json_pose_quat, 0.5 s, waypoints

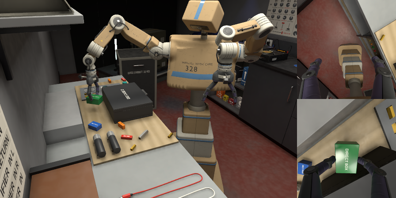R 219 -659 111, 0 -1 -100, -99 12 0, 52, tips 0 -35 146, 0 34 146. L 405 59 228, 0 0 -100, 0 -100 0, 126, tips 0 75 146, 0 -74 147. Base. Camera 1357 -148 686, -89 -13 -45, -14 99 -1
{"right": {"position": [0.219, -0.659, 0.111], "rotation": [0.005, 0.664, -0.748, 0.002], "gripper": 0.052, "thumb": [0.000, -0.035, 0.146], "index": [0.000, 0.034, 0.146]}, "left": {"position": [0.405, 0.059, 0.228], "rotation": [0.001, -1.000, 0.000, 0.001], "gripper": 0.126, "thumb": [0.000, 0.075, 0.146], "index": [0.000, -0.074, 0.147]}, "base": [0.000, 0.000, 0.000]}

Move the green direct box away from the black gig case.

{"right": {"position": [0.295, -0.576, 0.172], "rotation": [0.004, 0.747, -0.665, -0.001], "gripper": 0.037, "thumb": [0.000, -0.020, 0.142], "index": [0.000, 0.013, 0.141]}, "left": {"position": [0.406, 0.059, 0.228]}}
